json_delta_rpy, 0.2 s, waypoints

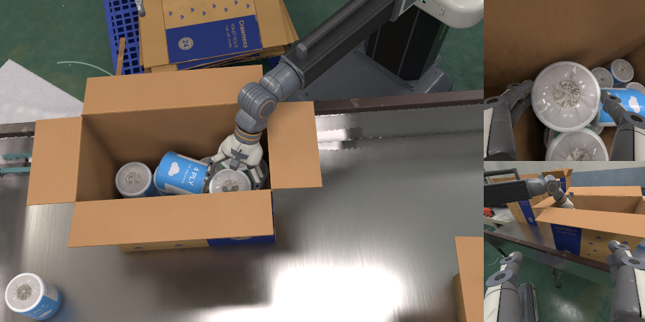R 644 -282 467, 31 86 -40, 93 -36 -4, 126, tips 0 -75 146, 12 74 147, -12 74 147. L 869 124 300, 55 11 -83, 33 -94 9, 98, tips 0 61 146, 12 -53 147, -12 -54 146. Camera 1153 542 1580, -25 -32 -91, -67 73 -7

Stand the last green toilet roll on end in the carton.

{"right": {"position": {"x": -0.1, "y": -0.1, "z": 0.1}, "rotation": {"roll": 0.0, "pitch": -0.1, "yaw": 0.0}}, "left": {"position": {"x": -1.0, "y": 1.8, "z": -17.7}, "rotation": {"roll": 0.7, "pitch": 1.5, "yaw": -0.5}, "grip": 0.66, "thumb": {"thumb_x": 0.0, "thumb_y": -24.5, "thumb_z": 1.1}, "index": {"index_x": 0.0, "index_y": 19.7, "index_z": -0.2}, "middle": {"middle_x": 0.0, "middle_y": 18.3, "middle_z": 0.0}}}
